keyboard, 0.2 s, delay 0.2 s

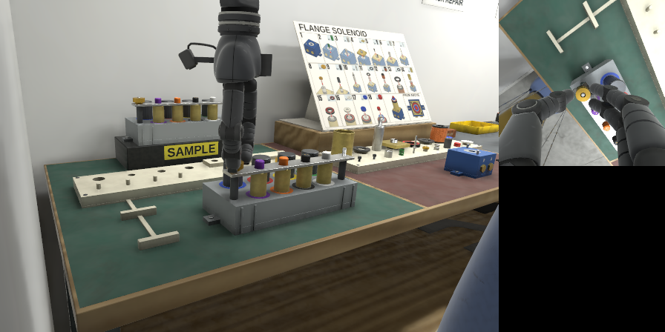R -16 142 545, 0 100 0, 8 0 100, 26, tips 0 -25 176, 15 23 178, -15 24 178. Base. Camera 268, 1 28 96, 100 -4 0

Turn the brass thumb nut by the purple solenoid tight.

> d1 f2 q16
